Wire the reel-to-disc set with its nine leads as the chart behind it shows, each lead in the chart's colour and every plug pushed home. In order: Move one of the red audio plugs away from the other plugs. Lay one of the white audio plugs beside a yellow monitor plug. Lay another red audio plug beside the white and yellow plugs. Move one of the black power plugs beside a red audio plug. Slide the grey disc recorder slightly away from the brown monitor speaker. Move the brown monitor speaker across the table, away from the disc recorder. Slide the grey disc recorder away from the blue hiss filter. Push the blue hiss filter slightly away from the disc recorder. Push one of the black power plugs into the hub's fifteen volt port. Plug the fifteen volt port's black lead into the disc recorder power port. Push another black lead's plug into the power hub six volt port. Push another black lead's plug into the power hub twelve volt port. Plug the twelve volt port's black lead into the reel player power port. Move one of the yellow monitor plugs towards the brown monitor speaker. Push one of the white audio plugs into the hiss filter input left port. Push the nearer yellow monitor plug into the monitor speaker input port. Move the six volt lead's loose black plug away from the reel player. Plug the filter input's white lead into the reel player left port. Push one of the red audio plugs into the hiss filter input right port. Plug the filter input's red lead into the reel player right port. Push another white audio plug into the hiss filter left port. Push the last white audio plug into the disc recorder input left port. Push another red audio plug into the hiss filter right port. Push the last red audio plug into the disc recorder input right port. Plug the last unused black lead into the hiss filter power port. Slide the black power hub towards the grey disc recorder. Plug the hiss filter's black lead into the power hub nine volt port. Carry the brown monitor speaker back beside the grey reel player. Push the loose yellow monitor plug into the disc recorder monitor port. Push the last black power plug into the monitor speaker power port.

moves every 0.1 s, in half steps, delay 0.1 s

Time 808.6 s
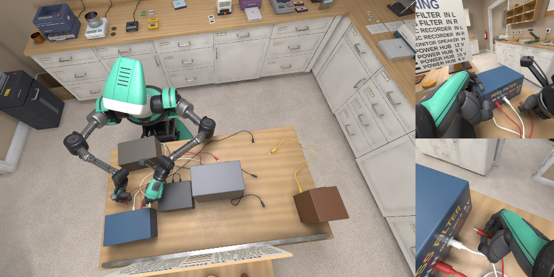C565 R373773278533588465406529484000t518535606i519556608m506545562r490544556l477542551e311723346 L410738275443579478501527596014t517473606i518433608m506457575r490460566l479461560e485739373

L477496397493512503500
L480498400493512503500
L484506413493510503500
L487520429495508502500
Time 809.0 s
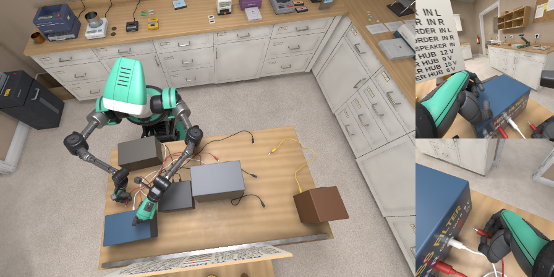C565 R373772278533588465406529484000t518535606i519556608m506545562r490544556l477542551e311723346 L404737254439577481511531594014t517473606i518433608m506457575r490460566l479461560e465739360

L494526457496504502500e436490482
L498526481496500502500
L506514493
hold
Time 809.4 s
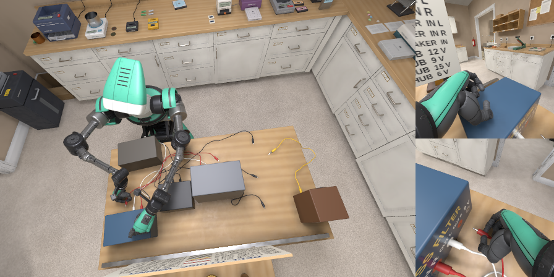C565 R373773278533588465406529484000t518535606i519556608m506545562r490544556l477542551e311723346 L402742245438576483515533593014t517473606i518433608m506457575r490460566l479461560e451738355

L502500499
hold
hold
Rt500512494
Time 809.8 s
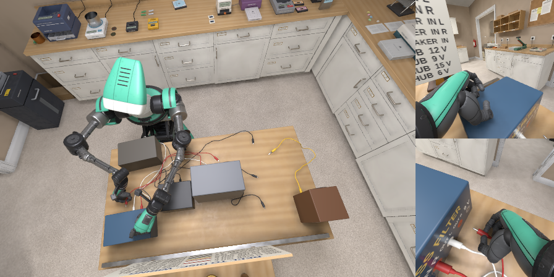C565 R373772278533588465406529484000t518535606i519556608m506545562r490544556l477542551e311723346 L402743244437576482514534593014t517473606i518433608m506457575r490460566l479461560e451739355

L500502500
L500506500
L500510500
L501512502
